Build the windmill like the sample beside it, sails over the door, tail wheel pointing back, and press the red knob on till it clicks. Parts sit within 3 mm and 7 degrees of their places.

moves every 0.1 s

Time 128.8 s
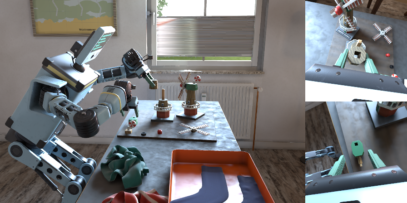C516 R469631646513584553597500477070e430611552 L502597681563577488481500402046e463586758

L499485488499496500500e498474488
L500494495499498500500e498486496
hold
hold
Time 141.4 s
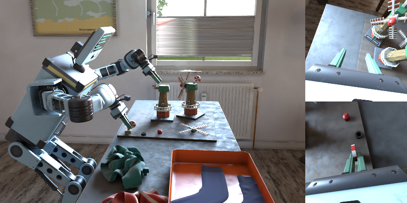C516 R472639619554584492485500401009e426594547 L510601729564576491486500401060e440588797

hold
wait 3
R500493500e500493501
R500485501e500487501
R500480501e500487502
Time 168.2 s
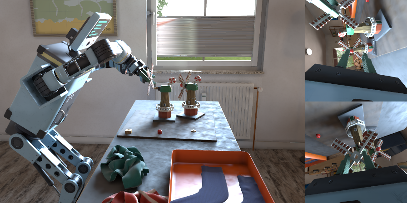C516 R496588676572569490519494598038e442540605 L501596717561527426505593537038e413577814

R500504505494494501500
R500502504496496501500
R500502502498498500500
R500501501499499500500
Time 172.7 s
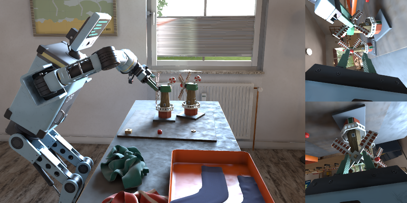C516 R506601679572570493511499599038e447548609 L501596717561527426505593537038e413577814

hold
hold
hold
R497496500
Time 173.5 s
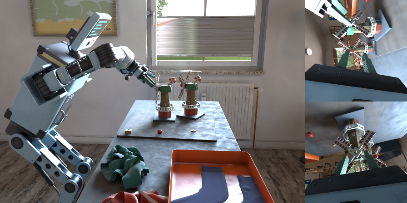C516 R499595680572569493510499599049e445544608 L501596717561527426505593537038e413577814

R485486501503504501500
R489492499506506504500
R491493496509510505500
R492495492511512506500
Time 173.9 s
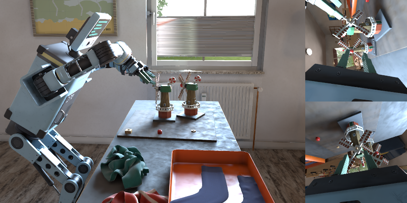C516 R494590679568573492520492598046e444542607 L501596717561527426505593537038e413577814

R492496488512513506500
R493497484513513506500e498499482
R493498482513513506500
R494499480512513506500
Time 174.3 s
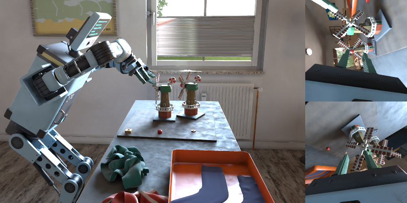C516 R490588673560580495540476589046e443542599 L501596717561527426505593537038e413577814

R495501478512513506500
R496502477512513506500
R498505476512513507500
R500508476513512507500
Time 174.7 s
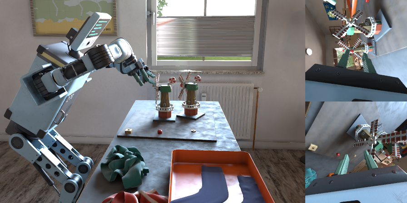C516 R489589664552585498556467576046e442545588 L501596717561527426505593537038e413577814

R501512476513512507500
R502515475512512506500
R504516475512512506500
R505518475513512507500
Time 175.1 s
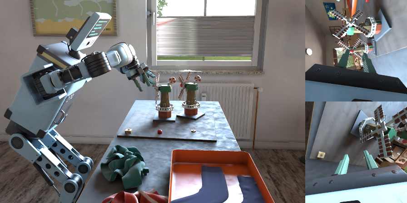C516 R490595652543590507574460555046e440553575 L501596717561527426505593537038e413577814

R507520475513513507500
R508522475513513507500
R509524475512512506500
R509524475512512506500e488520476
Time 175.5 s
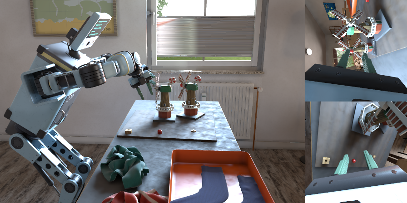C516 R493604641536592518586460532046e436562564 L501596717561527426505593537038e413577814

R509524476513512507500e489519480
R509523477513512507500e488519480
R508522478513512506500
R508520479512512506500
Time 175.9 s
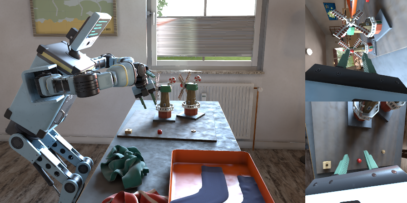C516 R498614631531590529593465508046e431571555 L501596717561527426505593537038e413577814

R508520481512512507500
R508518482513512507500
R507518482513513506500
R507517483512513506500
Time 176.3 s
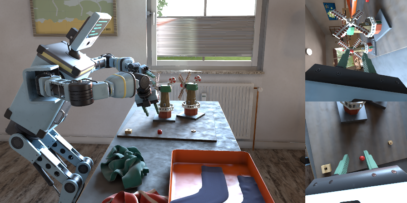C516 R501621624528587540596474487046e426578550 L501596717561527426505593537038e413577814

R507516484512512506500
R507515485513512506500
R507515484513512506500
R506512487511511506500
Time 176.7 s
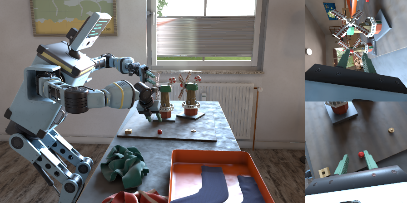C516 R504629616529581552593490464046e422585546 L501596717561527426505593537038e413577814

R504509491508508505500
R503506494506506503500
R502505496504504502500
R502503497502502501500
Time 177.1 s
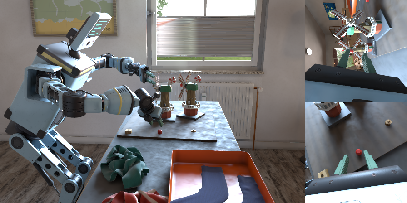C516 R505632613530577556589499455046e420588545 L501596717561527426505593537038e413577814

R501501499501501500500
hold
hold
hold
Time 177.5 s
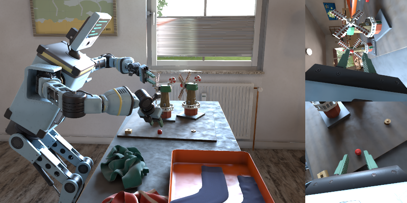C516 R506633612530576557588500453046e420588545 L501596717561527426505593537038e413577814

hold
hold
hold
R505505505
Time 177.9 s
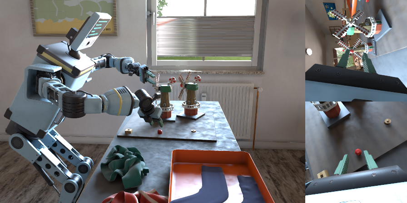C516 R506633612530576557588500453046e420588545 L501596717561527426505593537038e413577814

R510511511
R509517512
R506520509
R504518506
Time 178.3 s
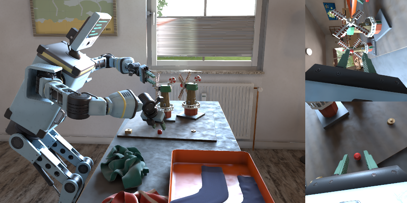C516 R509639617530576557588500453046e424591549 L501596717561527426505593537038e413577814

R502514505
R502507503
hold
hold
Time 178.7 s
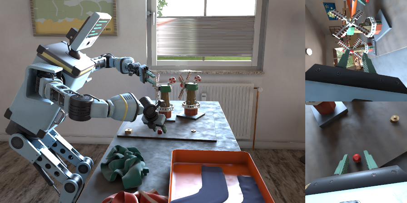C516 R510643618530576557588500453046e425593550 L501596717561527426505593537038e413577814

R499500499500500500460
R500500499500500500460
R500500500500500500460
R500500501500500500472
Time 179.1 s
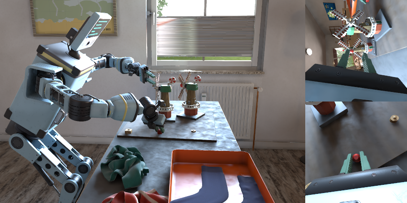C516 R510643618530576557588500453023e425593550 L501596717561527426505593537038e413577814

hold
hold
hold
hold
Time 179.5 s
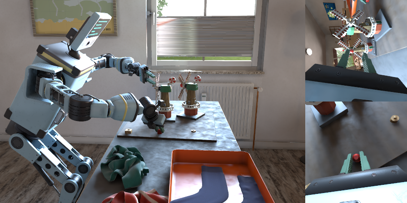C516 R510643618530576557588500453023e425593550 L501596717561527426505593537038e413577814

hold
hold
hold
hold
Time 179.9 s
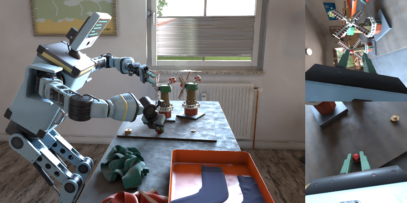C516 R510643618530576557588500453023e425593550 L501596717561527426505593537038e413577814

hold
hold
hold
hold
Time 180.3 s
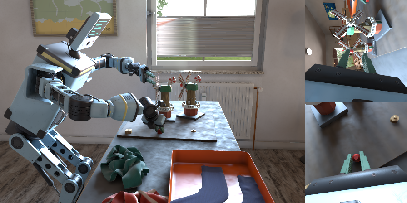C516 R510643618530576557588500453023e425593550 L501596717561527426505593537038e413577814

hold
hold
hold
hold
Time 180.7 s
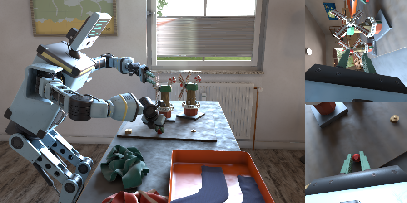C516 R510643618530576557588500453023e425593550 L501596717561527426505593537038e413577814

hold
hold
hold
hold
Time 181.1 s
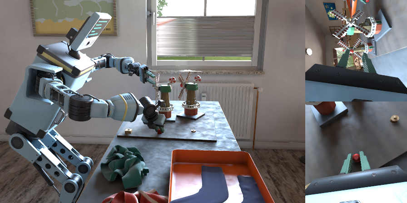C516 R510643618530576557588500453023e425593550 L501596717561527426505593537038e413577814

hold
hold
hold
hold
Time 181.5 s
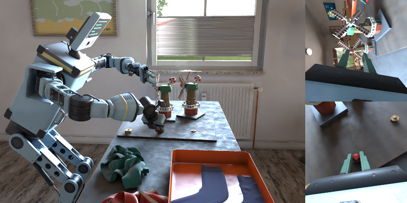C516 R510643618530576557588500453023e425593550 L501596717561527426505593537038e413577814

hold
hold
hold
hold
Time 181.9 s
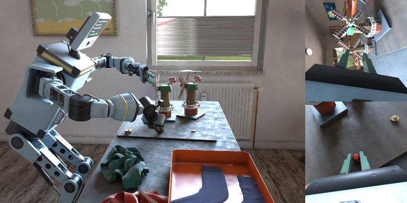C516 R510643618530576557588500453023e425593550 L501596717561527426505593537038e413577814

hold
hold
hold
R500491499 L503500499500499502500
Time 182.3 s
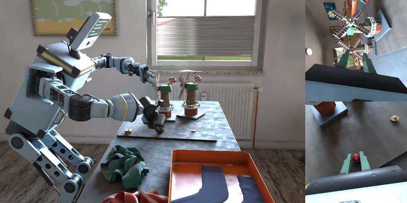C516 R510643618530576557588500453023e425593550 L501596717561527426505593537038e413577814

R500482500499499499500e500489498 L506500497499499506462
R500482500498498497500e499488497 L509499494497498510500
R500489501496496495500 L512500492496497514500
R499491503493494492500 L515500490496496516500
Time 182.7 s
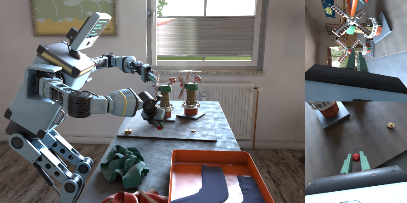C516 R510636618532577556590495456023e425589549 L505596715559533426491594534001e418575811

R499488506490492489500 L516499490495496517500e520490487
R498485508490491488500 L515499489495496517500e520490487
R496485510490491488500 L514500489495496517500e521491485
R495486512490491487500 L513500488495496517500
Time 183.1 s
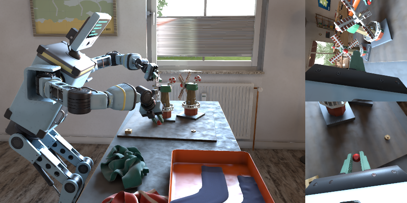C516 R509632621538578549592476468023e425585549 L510596711555541427468591528000e427571805

R495484513489491487500 L513499488495497517500
R495485514489491488500 L512501488495497517500
R495484515490491488500 L511501489496496517500
R494484516490491488500 L509501489496496517500
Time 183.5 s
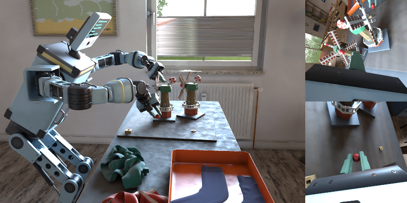C516 R507624627548577541587452488023e425581549 L516596705545551427442579518000e435569799

R494483518490491487500 L509500489495497517500
R494484520490491488500 L508500490495497517500
R494484521490491488500 L508500490495497517500
R493483522489491488500e508487509 L507500490495497517500e514497483
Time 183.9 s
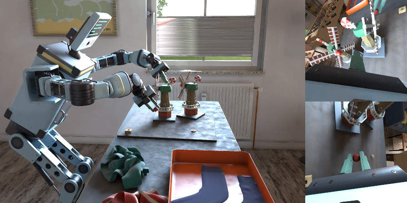C516 R504617635557574537577437508023e428577552 L520596700535556425422562510000e441569792

R493483524489491487500e510486511 L507500489495497517500e514496483
R492483527490491487500 L507500488496497517500
R492483530490491488500 L508501486496497517500
R492482531489491488500 L508501483495497517500
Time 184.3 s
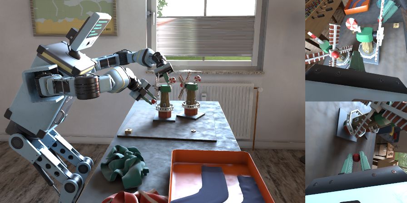C516 R501610645565568534563427526023e433572557 L522596696525559423410543504000e448568784

R493484531489491487500 L509501481495497517500
R494485529490491487500 L510502479495497517500
R495485528490491488500e511485519 L510502476495497517500
R496485526490491488500 L509502476496497515500
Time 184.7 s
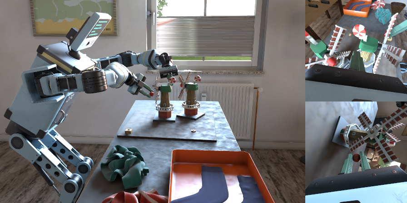C516 R498602660574559533542422547023e439567566 L527597686511558419401515497000e455570772

R496485525490491487500 L508501478497497513500
R497486524490491487500 L506501484498498509500
R497487523490491488500 L504501490498499505500
R498489519491493490500
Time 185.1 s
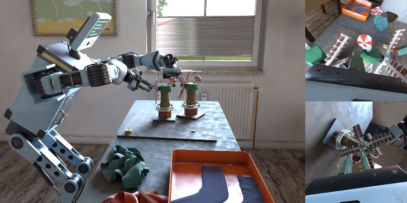C516 R496597669579551534522424562023e442562575 L529597679505556418400501494000e459571762

R499491515493494492500
R499494509496496494500
R499497505497498497500
R500498502
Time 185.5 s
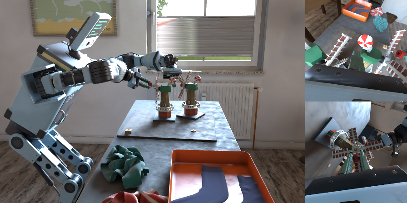C516 R496594675582545536509429570023e444560578 L530597678505556417400500494000e459571762

R500499501
hold
hold
hold
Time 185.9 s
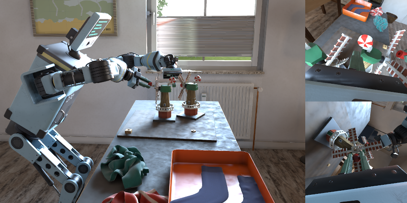C516 R496593675582546536509429570023e444559579 L530597678505556417400500494000e459571762

hold
R500500500500500499500
hold
R500503502 L500501498
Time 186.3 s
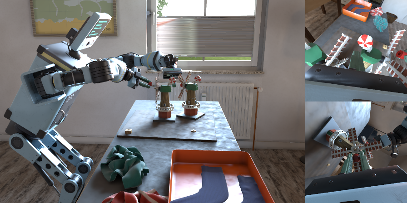C516 R496593675582545536508429570023e444560579 L530597678505556417400500494000e459571762

R501509508500499500500 L499504493
R503514512 L497507489
R505515513e507507514 L496509487500499500500
R506513510e505504510 L495508487
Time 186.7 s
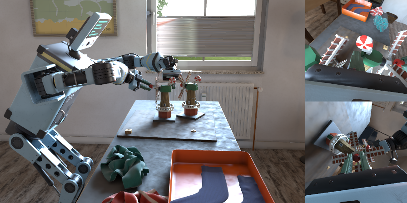C516 R497598680582545536508429570023e446562583 L529600674506556417400500493000e459572761

R506507505 L495506490
R504502501 L497503494
R502500500
L497503497
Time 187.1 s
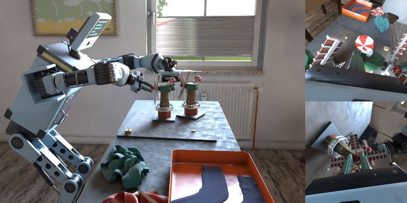C516 R499600681582545537507429570023e447563584 L528601672507556417400500492000e460572761

hold
hold
hold
hold
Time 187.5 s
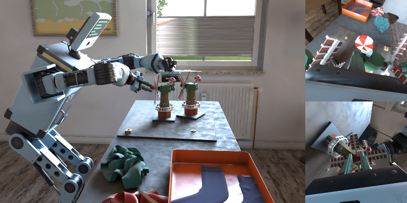C516 R499600681582545536508429570023e447563584 L527601672507555417400500492000e459572761

R501500499
L498502498
R503500499500501500500 L499501499
R505500499 L500501499
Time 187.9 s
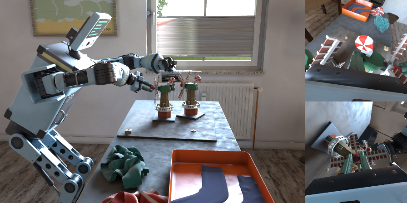C516 R499600681582545537507429570023e447563584 L527601672507555417400500492000e460572761

R506500498
R507500498 L500501499
R508501497 L501502499
R509501497
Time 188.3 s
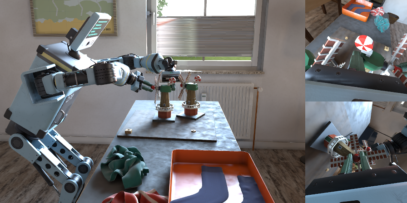C516 R499600681581545537507429570023e447563584 L528601672507556417400501492000e460573760

hold
R507502498500502500500 L499503499
R506502498
hold
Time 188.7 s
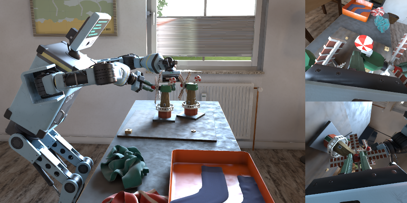C516 R500600681582545537508429570022e447563584 L528601672507555417400501492000e460573760

hold
hold
R504502499500503500500 L499502501
R501502500500505500500 L499501503
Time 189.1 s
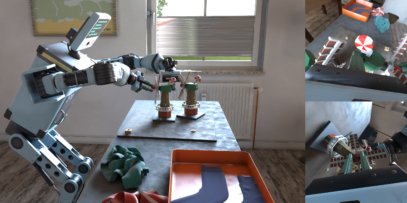C516 R500600681582545536508429570022e447563585 L528601672507555417400501492000e460573760

R499502501499506500500 L499500504
R498501502499506500500 L500499505
hold
R499500501
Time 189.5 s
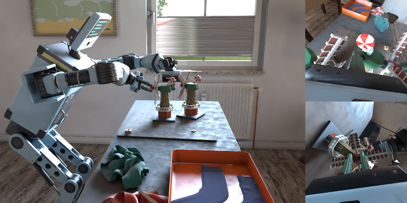C516 R499600681584545529513429570022e448563589 L528601673506556417400500493000e460573761

hold
hold
hold
hold
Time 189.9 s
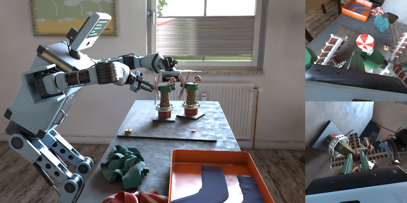C516 R499600681584545529514429569022e448563589 L528601673506556417400500493000e460573761

R500501501500500499500
R500501502
R501501502500500499500
hold
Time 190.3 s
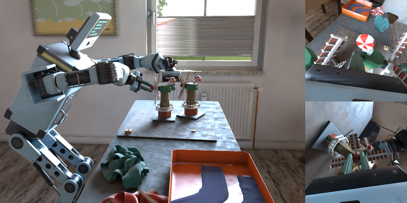C516 R499600682585544529513429570022e448564589 L528601673506556417400500493000e460573761

R502500499
R504500498
R506500498
R508500498
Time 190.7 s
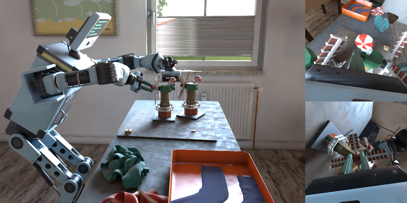C516 R499600682585544530512429569022e448564589 L528601673506556417400500493000e460573761

hold
hold
hold
hold
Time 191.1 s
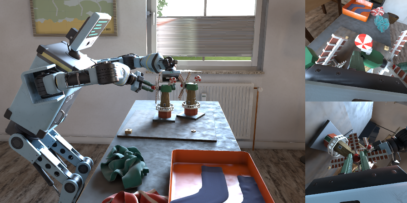C516 R500600682585544530512429570022e448564589 L528601673507556417400500492000e460573761

hold
hold
hold
hold
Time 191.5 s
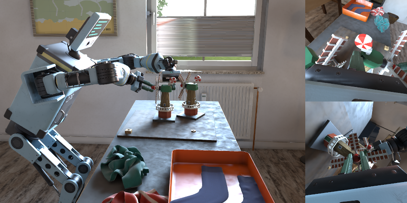C516 R500600682585544530512429570022e448564589 L528601673507556417400500492000e460573761

hold
R502501499500500500500
R499501499500499500500 L498500499
R497500499
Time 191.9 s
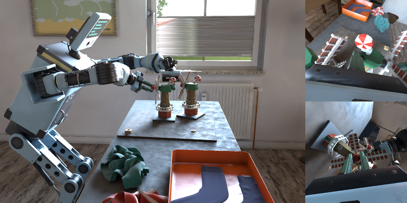C516 R500601682584544530512429570022e448564588 L528601673506556417400500493000e460573761

R496499499500499499500
hold
hold
hold
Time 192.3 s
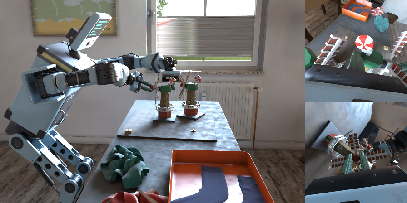C516 R499600682585543531511429570022e448564588 L528601673506556417400500493000e460572761

hold
hold
hold
hold
